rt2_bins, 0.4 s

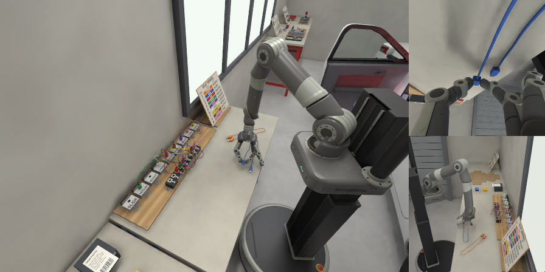R 335 -195 59, 11 60 -79, -99 14 -4, 12, tips 0 -20 176, 30 109 170, 0 16 177, -30 100 174. Base. Camera 528 639 951, 4 -76 -65, -100 -4 -1

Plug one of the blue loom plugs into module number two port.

0 181 174 155 57 108 180 255 128 124 130 128 126 129 128 134 131 128 126 129 128 128 128
